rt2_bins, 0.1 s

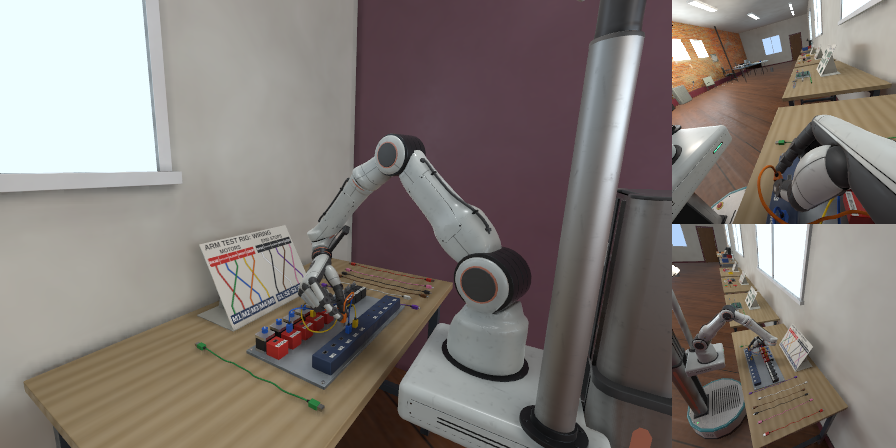R 428 -5 125, -71 11 -70, 16 99 0, 0, tips 17 51 176, 25 80 179, 9 64 89, -14 61 79, -31 59 72. Base. Camera 6 700 533, 52 -83 -19, -85 -53 2

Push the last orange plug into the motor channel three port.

0 128 128 123 128 129 128 255 128 128 128 128 128 128 128 128 128 128 128 128 128 128 128 128 128 128
